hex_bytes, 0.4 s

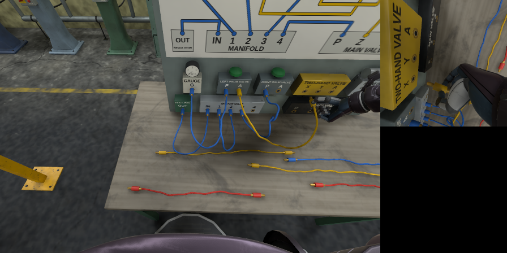R 426 454 397, -75 35 56, 34 93 -13, 4, tips 14 26 91, 15 47 93, 5 38 52, -9 36 47, -18 35 43. Base. Head 2 56. Camera 1446, 0 83 56, 100 0 0

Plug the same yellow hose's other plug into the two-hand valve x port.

8BB8298A37E784083DFFF800800800800800800800800800800800800800800800800800800800800
